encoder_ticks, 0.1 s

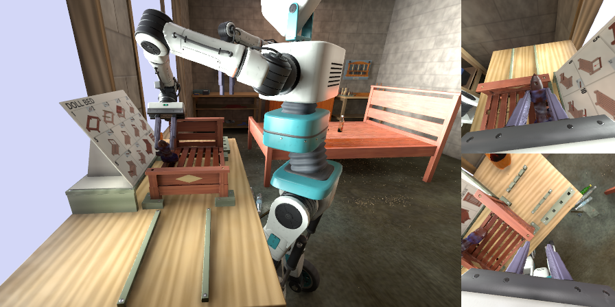R joints 110 18 -83 94 -69 101 96, 405 -35 334, 0 0 -100, -30 -95 0, 44. L joints 115 37 -134 96 -73 102 -3, 377 365 180, -42 50 -76, 76 65 1, 39. Torso joints 394. Base. Camera -229 799 425, 55 -75 -36, -81 -59 1
3304,2256,1105,3116,1259,3202,3144,44,3358,2467,520,3142,1216,3208,2016,39,394,0,0,2048

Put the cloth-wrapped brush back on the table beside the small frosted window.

3304,2255,1105,3116,1259,3202,3144,44,3395,2554,485,3221,1173,3213,2014,0,394,0,0,2048
